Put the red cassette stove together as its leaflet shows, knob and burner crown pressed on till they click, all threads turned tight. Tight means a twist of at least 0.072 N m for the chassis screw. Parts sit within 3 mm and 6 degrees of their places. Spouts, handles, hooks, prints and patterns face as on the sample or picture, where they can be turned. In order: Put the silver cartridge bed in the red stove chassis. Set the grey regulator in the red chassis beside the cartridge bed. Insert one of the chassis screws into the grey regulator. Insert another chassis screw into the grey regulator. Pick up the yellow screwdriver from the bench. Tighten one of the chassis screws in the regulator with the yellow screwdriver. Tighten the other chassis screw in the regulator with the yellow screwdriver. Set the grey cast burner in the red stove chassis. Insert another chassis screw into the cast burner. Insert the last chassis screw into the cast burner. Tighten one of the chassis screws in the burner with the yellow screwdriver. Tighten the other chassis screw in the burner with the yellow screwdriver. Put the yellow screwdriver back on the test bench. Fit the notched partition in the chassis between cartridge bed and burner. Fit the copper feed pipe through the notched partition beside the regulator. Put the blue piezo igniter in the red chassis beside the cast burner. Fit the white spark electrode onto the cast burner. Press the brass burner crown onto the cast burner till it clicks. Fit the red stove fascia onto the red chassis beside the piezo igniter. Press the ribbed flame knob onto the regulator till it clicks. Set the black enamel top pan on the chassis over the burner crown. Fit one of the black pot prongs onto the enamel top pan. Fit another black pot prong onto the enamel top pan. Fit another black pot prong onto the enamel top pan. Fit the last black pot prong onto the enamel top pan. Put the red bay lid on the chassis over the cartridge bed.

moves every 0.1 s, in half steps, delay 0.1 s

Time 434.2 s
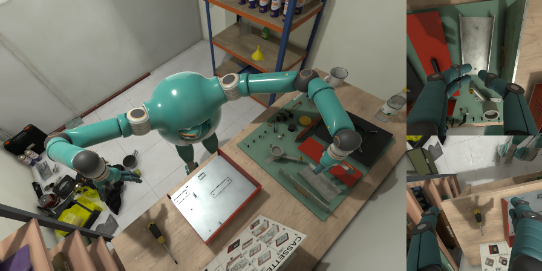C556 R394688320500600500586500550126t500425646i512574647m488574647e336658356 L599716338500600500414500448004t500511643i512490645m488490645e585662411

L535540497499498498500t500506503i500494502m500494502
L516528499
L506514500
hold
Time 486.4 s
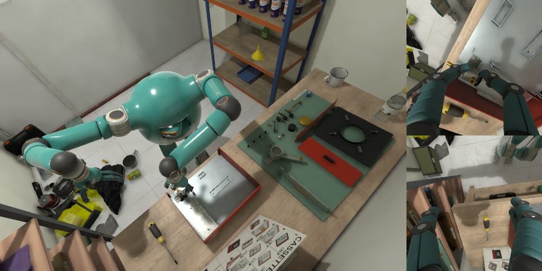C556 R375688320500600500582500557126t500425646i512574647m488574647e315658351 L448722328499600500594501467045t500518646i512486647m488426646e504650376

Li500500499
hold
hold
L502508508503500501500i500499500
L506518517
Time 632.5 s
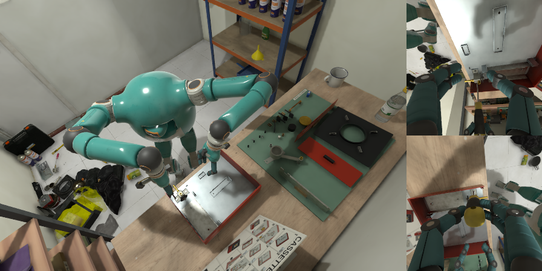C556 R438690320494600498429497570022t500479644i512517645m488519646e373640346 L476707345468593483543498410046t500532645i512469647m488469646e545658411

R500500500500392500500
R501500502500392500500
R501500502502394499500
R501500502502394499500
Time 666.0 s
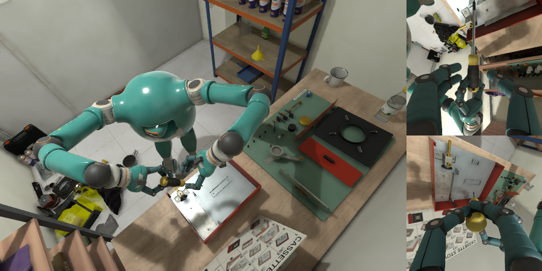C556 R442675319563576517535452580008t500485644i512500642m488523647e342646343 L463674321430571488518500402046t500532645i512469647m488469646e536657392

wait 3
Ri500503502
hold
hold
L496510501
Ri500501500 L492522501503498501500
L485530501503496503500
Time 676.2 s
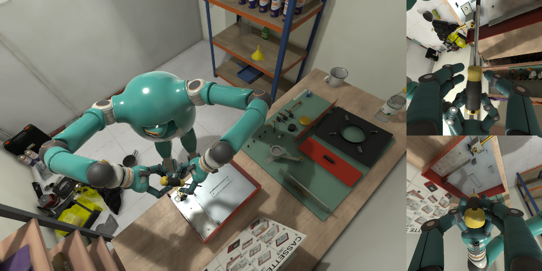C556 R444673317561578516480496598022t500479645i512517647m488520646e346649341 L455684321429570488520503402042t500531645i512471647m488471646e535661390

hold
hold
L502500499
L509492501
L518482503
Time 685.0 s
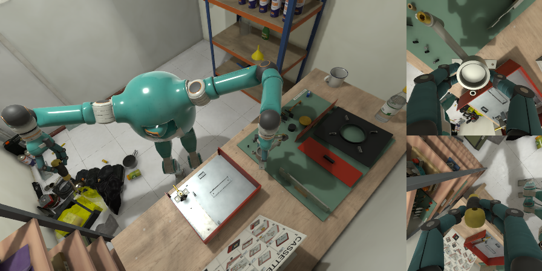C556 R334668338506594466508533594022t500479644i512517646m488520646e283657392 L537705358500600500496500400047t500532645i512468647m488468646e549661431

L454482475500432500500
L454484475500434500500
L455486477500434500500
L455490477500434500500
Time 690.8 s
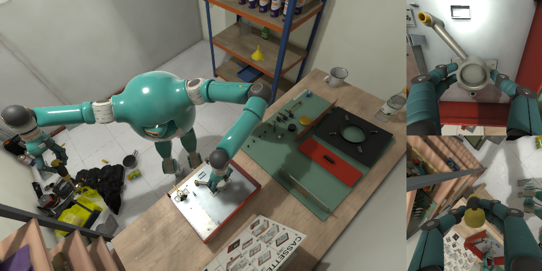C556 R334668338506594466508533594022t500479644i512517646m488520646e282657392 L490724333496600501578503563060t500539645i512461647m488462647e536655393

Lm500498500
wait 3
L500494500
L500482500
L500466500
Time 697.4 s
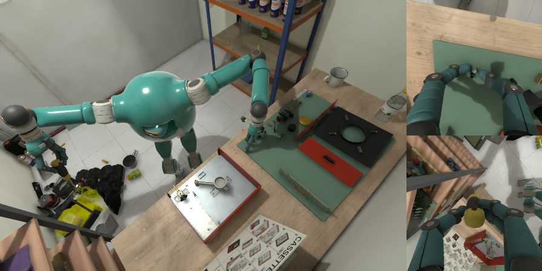C556 R334668338506594466508533594022t500479644i512517646m488520646e282657392 L535736394498600499569502572044t500516645i512485646m488426647e543672468

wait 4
Lt500498500i500501500
hold
Li500501500
Lt500498500i500501500
Li500501500
Li500501500
Lt500498500i500501500
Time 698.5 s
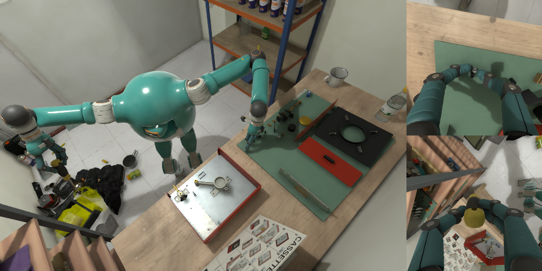C556 R334668338506594466508533594022t500479644i512517646m488520646e282657392 L535735394498600499569502572039t500512645i512487646m488426647e543672468

Li500501500
Li500501500
Lt500498500i500501500
Li500501500
Li500501500
Lt500499500i500501500
hold
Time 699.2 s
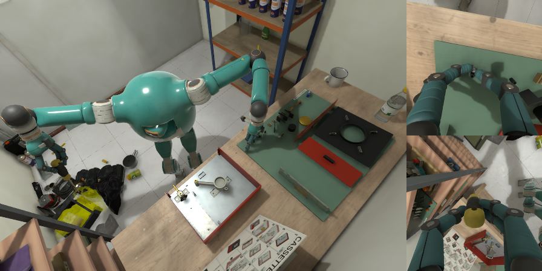C556 R334668338506594466508533594022t500479644i512517646m488520646e282657392 L535735394498600499569502572036t500510645i512488646m488426647e543672468

Li500501500
hold
Lt500498500
hold
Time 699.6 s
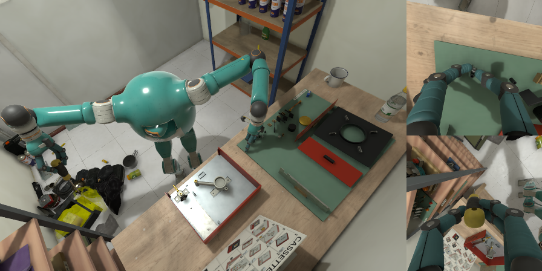C556 R334668338506594466508533594022t500479644i512517646m488520646e282657392 L535735394498600499569502572036t500510645i512488646m488426647e543672468

L500496500
L500488500
L500480500
L500474500t500501500
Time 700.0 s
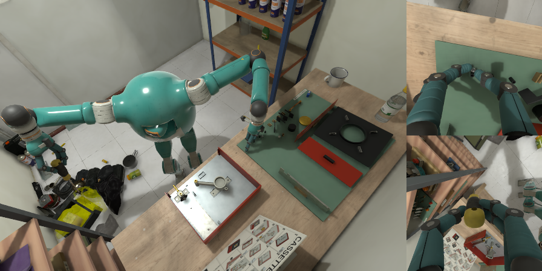C556 R334668338506594466508533594022t500479644i512517646m488520646e282657392 L535733393498600499569502572035t500509645i512488647m488426647e543672469

L500472500
L500474500
Lt500501500
L500496500t500500501
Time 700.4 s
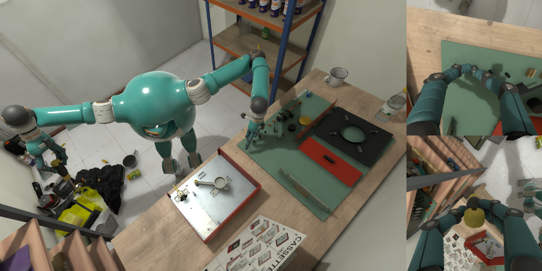C556 R334668338506594466508533594022t500479644i512517646m488520646e282657392 L535728393498600499569502572036t500510646i512488647m488426647e543672469

Lt500499500i500501500
hold
Li500502500
Lt500499499
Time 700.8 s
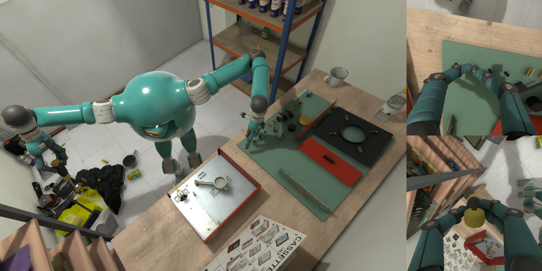C556 R334668338506594466508533594022t500479644i512517646m488520646e282657392 L535728394498600499569502572036t500510646i512488647m488426647e543672468

L499498498
L496494493500504500500e505504490
L488486483500512500500i500502500e510502480
L479474469500524500500
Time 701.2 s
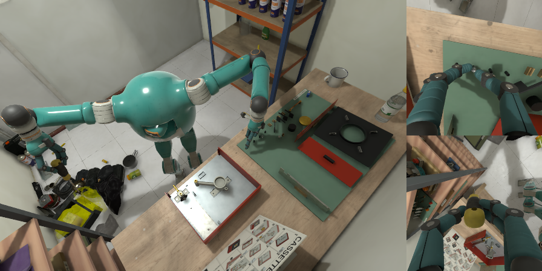C556 R334668338506594466508533594022t500479644i512517646m488520646e282656392 L535727392498600499571502571035t500509645i512489647m488426647e544672466

L469466456500534500500t500499500
L459460440500544500500i500503499
L452460431500552500500t500498500
L449462426500556500500
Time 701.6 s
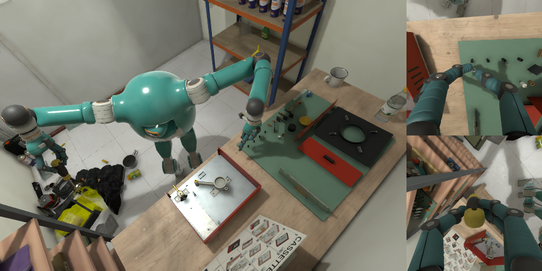C556 R334668338506594466508533594022t500479644i512517646m488520646e282657392 L527719381498600500588502548035t500510646i512489647m488426647e548666451

L448466424500558500500
L446472423498558501500
L446478423498558501500
L447486422500558500500
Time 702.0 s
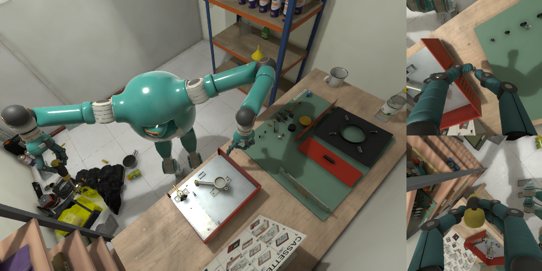C556 R334668338506594466508533594022t500479644i512517646m488520646e282657392 L515712365498600500600502505034t500509646i512489647m488426647e548658429

L447494422500558500500
L446502425498558501500e472476413
L450512430498554501500e470482421
L461530443498544501500e475494435
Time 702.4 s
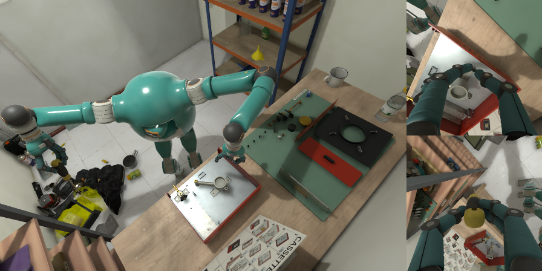C556 R334668338506594466508533594022t500479644i512517646m488520646e282657392 L505711350499600501594501467034t500509646i512489647m488426647e544653413

L472552459498532501500
L486570477500518500500
L495570491
L498554501498502501500
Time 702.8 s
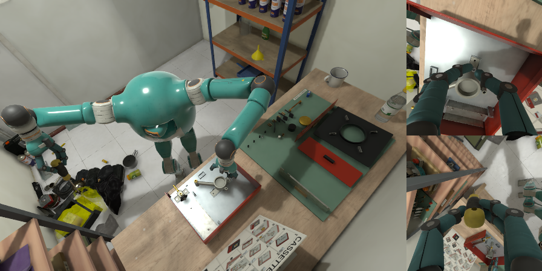C556 R334668338506594466508533594022t500479644i512517646m488520646e282657392 L498721340499600501583501444034t500509646i512489647m488426647e540654401

L501534502
L501516502
L500504500
hold
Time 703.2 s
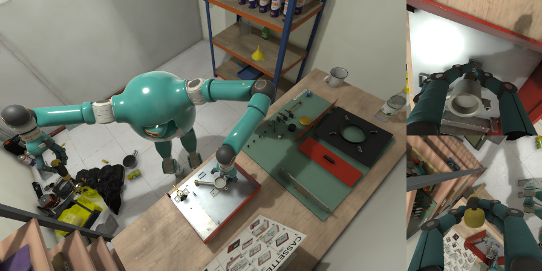C556 R334668338506594466508533594022t500479644i512517646m488520646e282657392 L498730340499600501582501443034t500509646i512489647m488426647e540657400

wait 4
L500502500
L500506500
L500510500
L500510500
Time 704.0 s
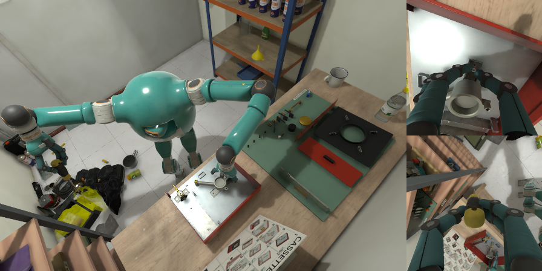C556 R334668338506594466508533594022t500479644i512517646m488520646e282657392 L498730340499600501582501443034t500509646i512489647m488426647e540657400

L500508500
L500506500
L500504500
hold
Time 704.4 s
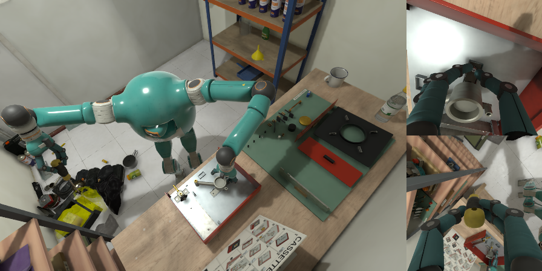C556 R334668338506594466508533594022t500479644i512517646m488520646e282657392 L498732340499600501582501443034t500509646i512489647m488426647e540658399

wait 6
L500502500
L500504500
L500504500
hold
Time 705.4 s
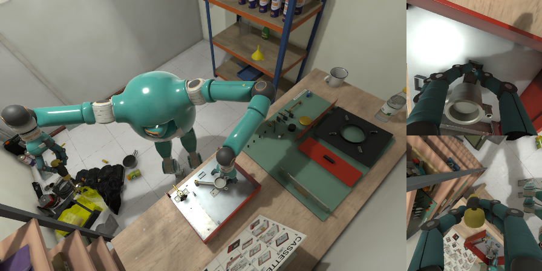C556 R334668338506594466508533594022t500479644i512517646m488520646e282657392 L498732340499600501582501443034t500509646i512489647m488426647e540658399

hold
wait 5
Lt500501500i500499500
hold
Lt500501500i500499500
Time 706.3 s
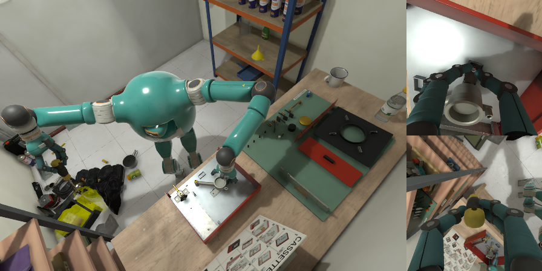C556 R334668338506594466508533594022t500479644i512517646m488520646e282657392 L498733340499600501582501443036t500510646i512488647m488426647e540658399

Lt500501500i500499500
Lt500501500i500499500
Lt500501500i500499500
Lt500501500i500499500
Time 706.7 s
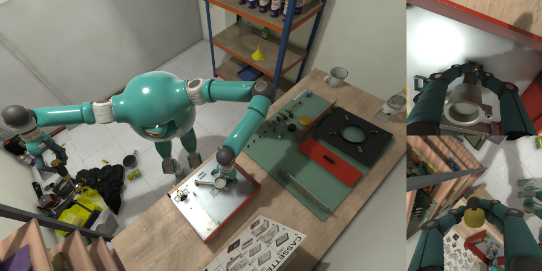C556 R334668338506594466508533594022t500479644i512517646m488520646e282657392 L498733340499600501582501443037t500511646i512487647m488426647e540658399

Li500499500
Lt500501500i500499500
Li500499500
Li500499500
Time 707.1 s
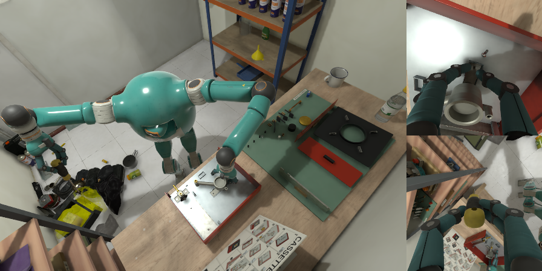C556 R334668338506594466508533594022t500479644i512517646m488520646e282657392 L498733340499600501582501443039t500512646i512487648m488426647e540658399

Lt500501500i500499500
Li500499500
Li500499500
L500494500t500501500
L505490503500504500500
L517490507500516500500
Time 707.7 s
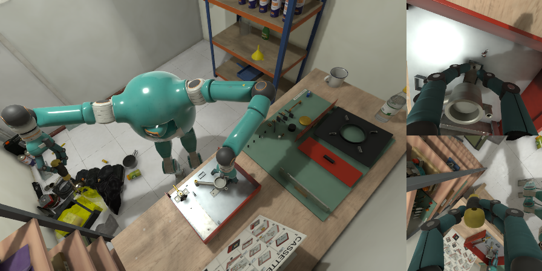C556 R334668338506594466508533594022t500479644i512517646m488520646e282657392 L498732340499600501582501442041t500513646i512485648m488426647e540658400

L528496514501526502500t500501500
L532502515501530502500
L527506512500526500500
L515510506t500501500
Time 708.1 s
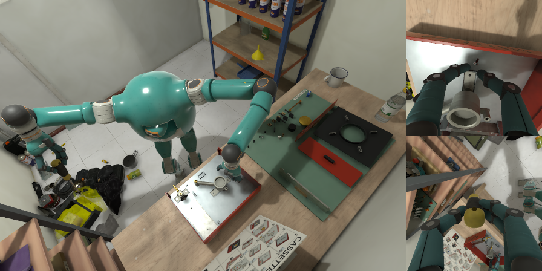C556 R334668338506594466508533594022t500479644i512517646m488520646e282657392 L504731343498600501570502428042t500514646i512485648m488426647e543659404

L504512501500504500500e497496499
L500512500
L498508501
hold
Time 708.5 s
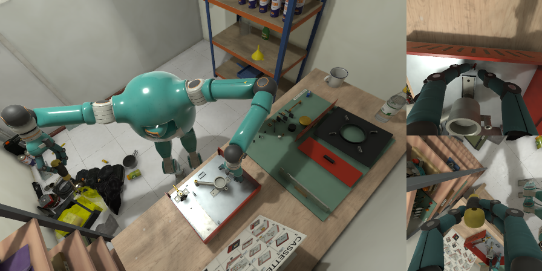C556 R334668338506594466508533594022t500479644i512517646m488520646e283657392 L505734343499600501567502426042t500515646i512485648m488426647e543659405

hold
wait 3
L501500497499496498500
L503500495499494498500
L504500494500490500500
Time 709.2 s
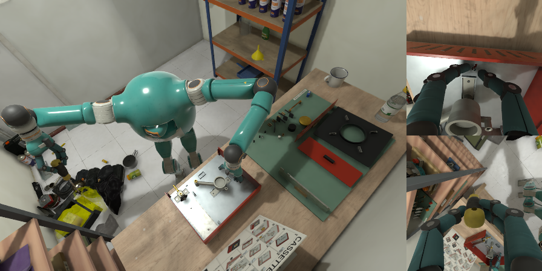C556 R334668338506594466508533594022t500479644i512517646m488520646e283657392 L505734343499600501568501427042t500515646i512485648m488426647e543659405

L504502494500488500500
L504500494500486500500
L504500494500486500500t500501499
L504500494499486498500
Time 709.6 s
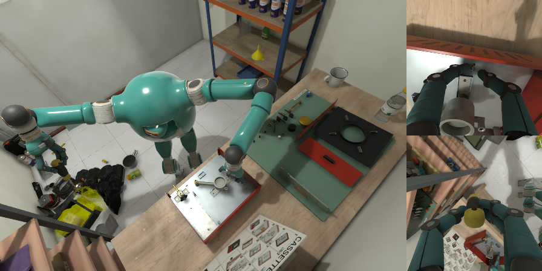C556 R334668338506594466508533594022t500479644i512517646m488520646e283657392 L506734341499600501575501434042t500515646i512485648m488426647e543659404

L504500494499484498500
L504500494500484500500
L504500494500486500500
L504500494500490500500
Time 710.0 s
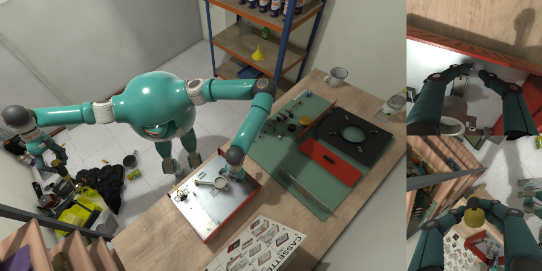C556 R334668338506594466508533594022t500479644i512517646m488520646e283657392 L507734340500600501581501442043t500516645i512485648m488426647e542659404

L503500497500492500500
L502500499
hold
hold
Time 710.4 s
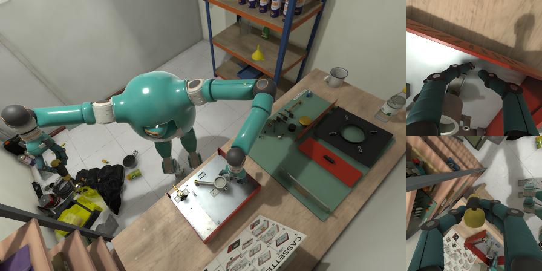C556 R334668338506594466508533594022t500479644i512517646m488520646e283657392 L508734340500600501585501447043t500516645i512485648m488426647e542659403

hold
hold
hold
hold
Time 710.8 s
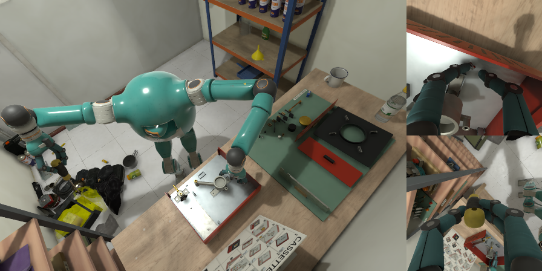C556 R334668338506594466508533594022t500479644i512517646m488520646e283657392 L508734340500600501585501447043t500516645i512485648m488426647e542659403

hold
L503500501
hold
L505500503
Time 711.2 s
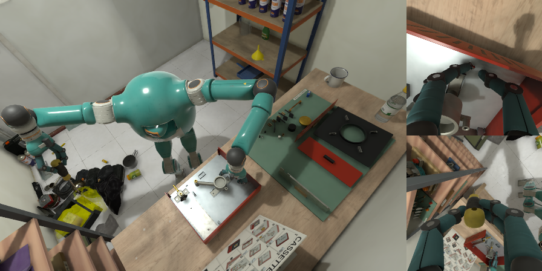C556 R334668338506594466508533594022t500479644i512517646m488520646e283657392 L508734340500600500585501447043t500516645i512485648m488426647e542659404

L505500503
L503500503
L503500503
hold
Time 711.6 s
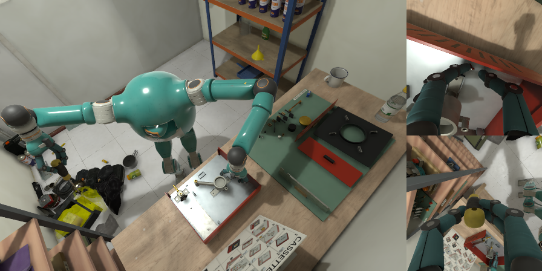C556 R334668338506594466508533594022t500479644i512517646m488520646e283657392 L509734340500600500585500447043t500516645i512485648m488426647e543659405

hold
hold
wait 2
L499500503
L500498506499504503500
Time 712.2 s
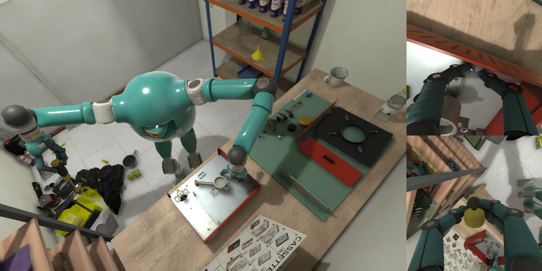C556 R334668338506594466508533594022t500479644i512517646m488520646e283657392 L509734341500600501585501447043t500516645i512485648m488426647e543659405

L503498510499510503500
L506500511500512500500
L506500511500512500500
L503500510500512500500
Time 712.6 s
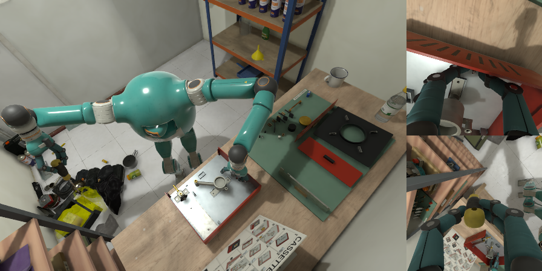C556 R334668338506594466508533594022t500479644i512517646m488520646e283657392 L510734343499600500581501441043t500516645i512485648m488426647e544659407

L500502506500508500500
hold
L496502501
L494502502
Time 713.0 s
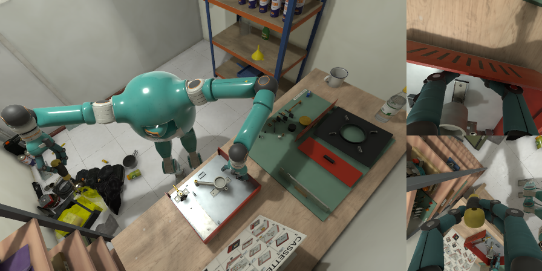C556 R334668338506594466508533594022t500479644i512517646m488520646e283657392 L510734344499600500578501437043t500516645i512485648m488426647e544659408

L494500502
L496498499i500499500
L499494498
L501488497
